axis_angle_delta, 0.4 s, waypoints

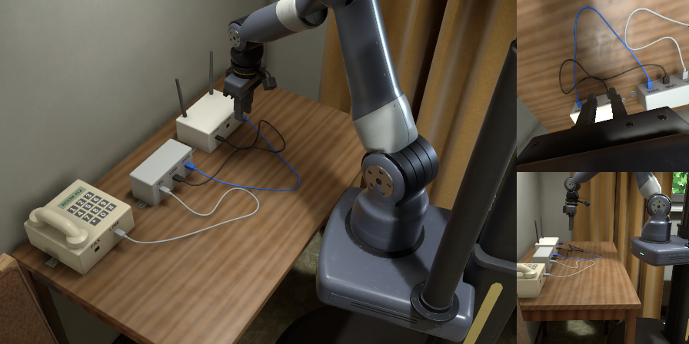R 453 -225 941, 5 -1 -100, 24 97 0, 26. Camera 64 867 1842, 22 -69 -69, -95 -32 2

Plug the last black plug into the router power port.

position: -0.5 0.2 0.6; rotation: 0.36 0.92 -0.12 0.3
